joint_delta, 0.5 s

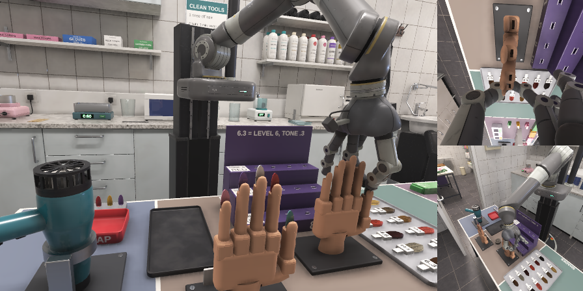R joints -27 58 -38 85 39 63 142, 704 79 170, 6 20 -98, -98 22 -2, 0, tips 0 -11 175, 30 95 176, 0 9 177, -30 102 174. Torso joints 897. Camera 998 -436 342, -86 45 -22, 45 89 5

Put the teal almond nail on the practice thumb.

R500500500500500500500506t500494500m500505501r500499501
